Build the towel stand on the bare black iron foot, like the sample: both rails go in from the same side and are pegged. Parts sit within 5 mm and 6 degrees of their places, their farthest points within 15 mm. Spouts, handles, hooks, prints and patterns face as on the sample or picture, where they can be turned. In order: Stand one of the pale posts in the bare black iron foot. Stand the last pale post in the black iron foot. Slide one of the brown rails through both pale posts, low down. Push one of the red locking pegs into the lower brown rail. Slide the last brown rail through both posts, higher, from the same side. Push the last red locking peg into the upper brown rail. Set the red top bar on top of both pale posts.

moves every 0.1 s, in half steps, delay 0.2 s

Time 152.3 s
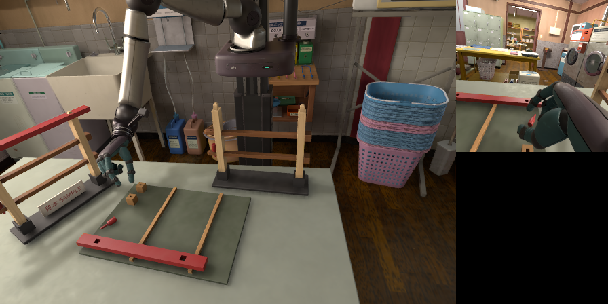C533 R415619406525580445456459420011t521525624i521567625m505534574r490540566l479539560e441511477

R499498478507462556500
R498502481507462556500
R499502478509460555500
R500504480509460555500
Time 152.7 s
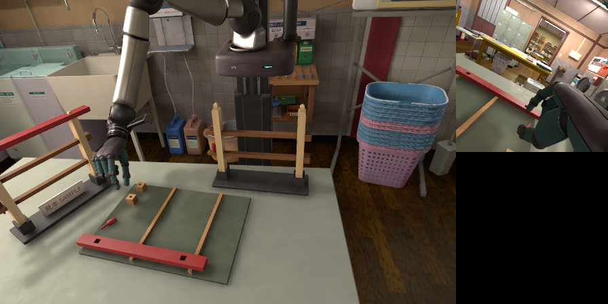C533 R414619403510587451486453413011t521525624i521567625m505536572r490540566l479539560e443510473

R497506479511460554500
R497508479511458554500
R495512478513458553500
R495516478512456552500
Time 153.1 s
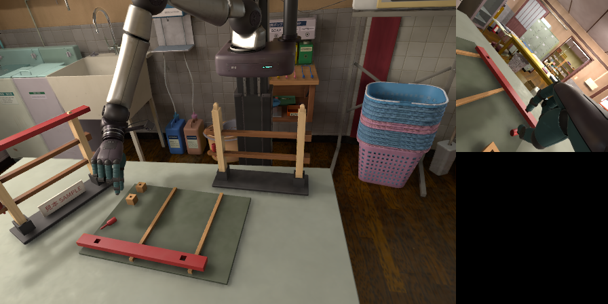C533 R412621399489590457527461412011t521525624i521567625m505536572r490540566l479539560e449510466

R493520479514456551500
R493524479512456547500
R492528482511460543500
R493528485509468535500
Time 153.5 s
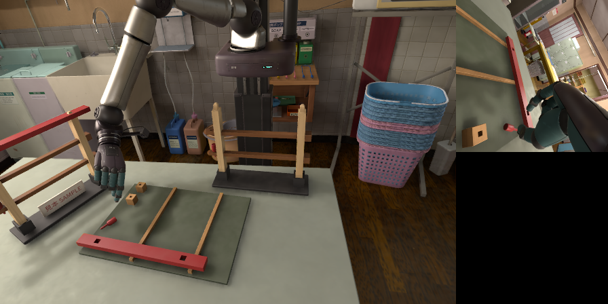C533 R410624395472587458559481421011t521525624i521567625m505536572r490540566l479539560e453513460

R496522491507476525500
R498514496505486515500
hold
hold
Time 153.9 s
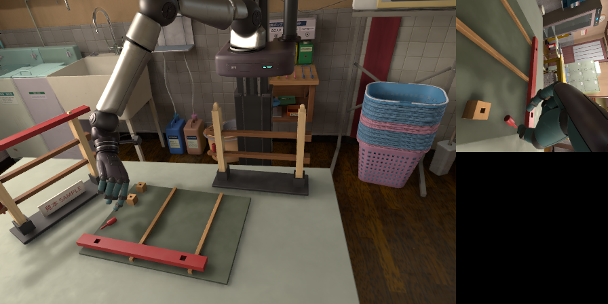C533 R409628392464583457574497433011t521525624i521567625m505536572r490540566l479539560e455516457

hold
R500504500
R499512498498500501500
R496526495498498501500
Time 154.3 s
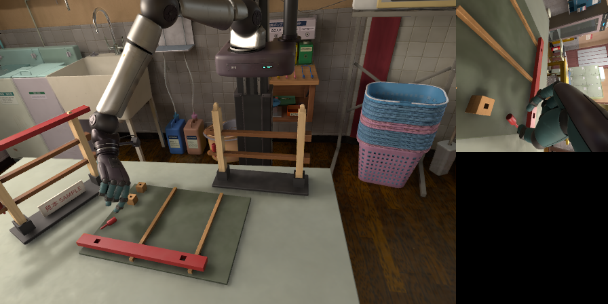C533 R408629392462582457576500435011t521525624i521567625m505536572r490540566l479539559e455517456

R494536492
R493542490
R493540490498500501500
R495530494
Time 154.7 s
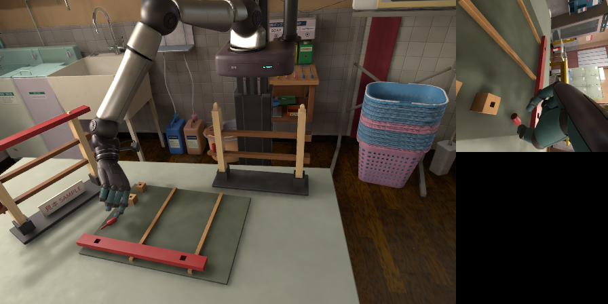C533 R407634391463582456576500435011t521525624i521567625m505536572r490540566l479539560e454522456

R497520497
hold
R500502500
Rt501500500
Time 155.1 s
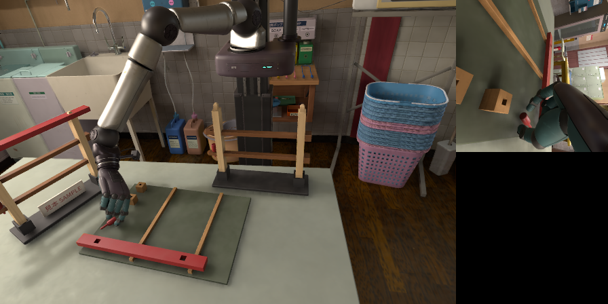C533 R406639389462581455576500435011t521525624i521567625m505536572r490540566l479539560e453529456

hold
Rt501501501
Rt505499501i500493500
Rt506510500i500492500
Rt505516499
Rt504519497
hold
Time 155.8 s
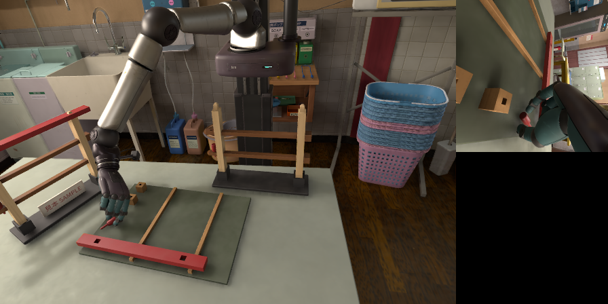C533 R406639389462581455576500435008t522526626i521562626m505536572r490540566l479539560e453529456

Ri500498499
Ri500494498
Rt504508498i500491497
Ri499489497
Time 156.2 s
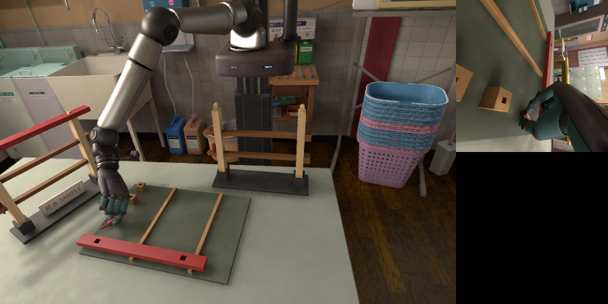C533 R406639389462581455576500435000t523537625i521563626m505536572r490540566l479539559e453529456

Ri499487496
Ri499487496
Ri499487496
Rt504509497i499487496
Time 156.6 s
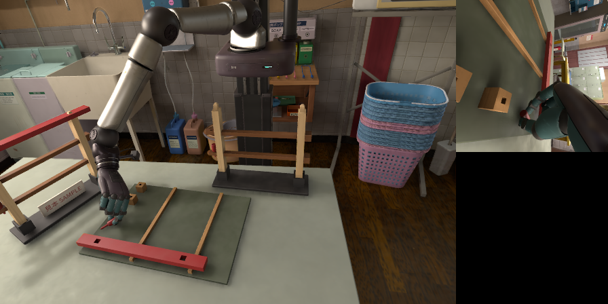C533 R406639389462581455576500435000t524536625i521561626m505536572r490540566l479539560e453529456

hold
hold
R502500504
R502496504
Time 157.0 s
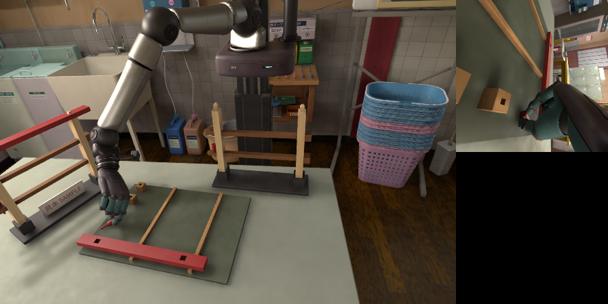C533 R406639389462581455576500435000t524535626i520559626m505536572r490540566l479539560e453528456

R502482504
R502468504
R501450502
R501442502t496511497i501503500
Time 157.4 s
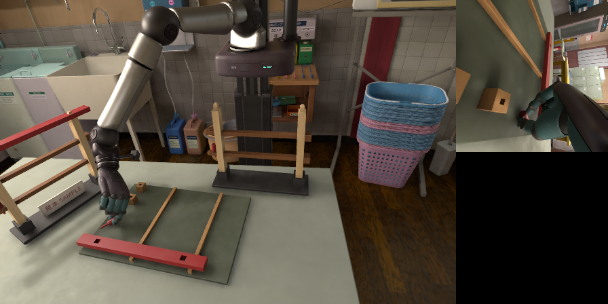C533 R406637389462581455576500435000t528535625i520558625m505536572r490540566l479539560e453526456

R500448500t493511497i502505500e506460504
R503462501t491511497i503506500e502470505
R503478501t493508497i502499498
Rt497505498i500493498
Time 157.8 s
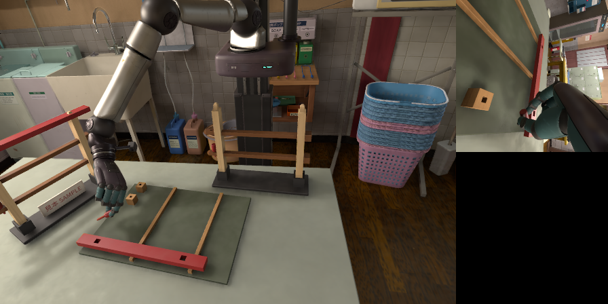C533 R406629389462581455576500435000t525538625i521564626m505536572r490540566l479539559e455520456

R501496502t504502499
hold
hold
hold
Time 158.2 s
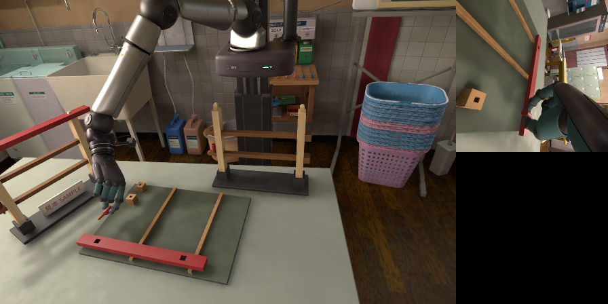C533 R406627389462581455576500435000t520540624i523566626m505536572r490540566l479539559e455518456

R510494507501502497500
R521488513503504492500
R538478522504508481500
R554468533507512471500
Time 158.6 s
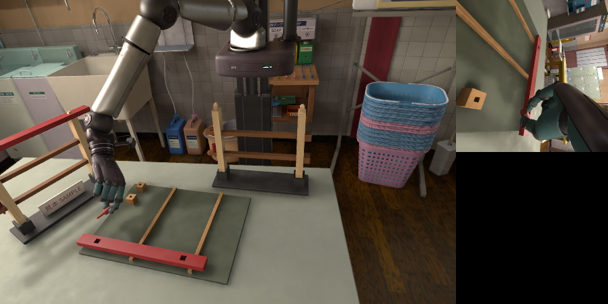C533 R406627390463581456576500435000t523539624i523565626m505536572r490540566l479539560e455518456

R567458542511516460500
R574450548513518455500
R577448549515518450500
R575446550518518446500
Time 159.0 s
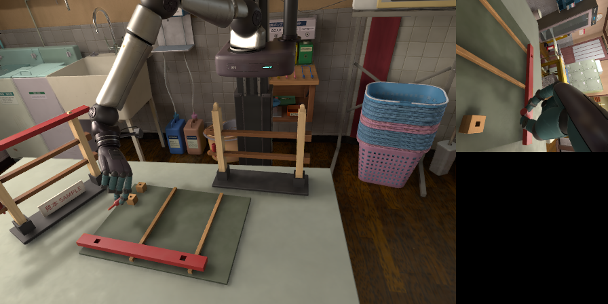C533 R417621396475589462570489429000t523539624i523565626m505536572r490540566l479539559e458507458

R573446551519518445500
R573444551521518445500
R573446551522518446500
R572444549523518448500
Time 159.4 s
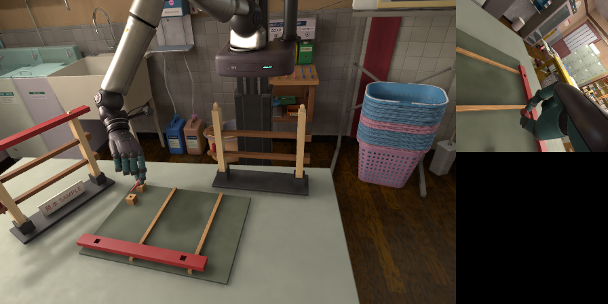C533 R429614403497596472558478421000t523539624i523565626m505536572r490540566l479539560e460500459

R572444549526518449500
R573444551528516450500
R573446551531516451500
R574446553532516453500
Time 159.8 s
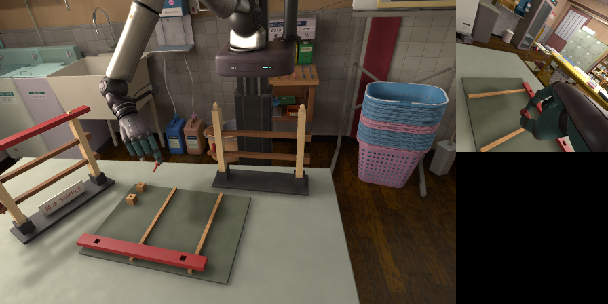C533 R444603413529595485539474411000t523539624i523565626m505536572r490540566l479539560e464491462

R576448552532516455500
R576450554535518456500
R576456554538518457500
R576460552539520459500
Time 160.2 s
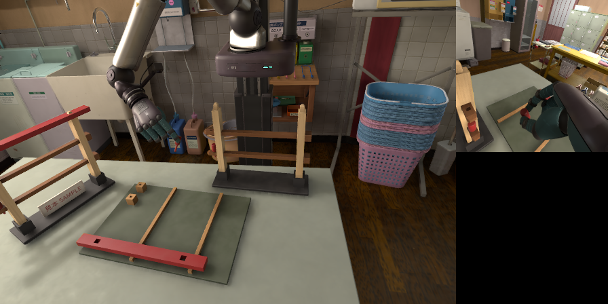C533 R456595421550586496525481405000t523539624i523565626m505536572r490540566l479539559e468485464

R571472547538518461500
R564484540534518467500
R548496529526514475500
R530502519517510484500
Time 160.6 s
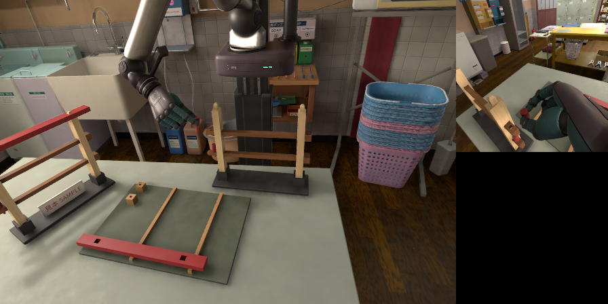C533 R470587431570571507511499401000t523539624i523565626m505536572r490540566l479539559e473480466

R516502511509504491500
R507502506
hold
hold
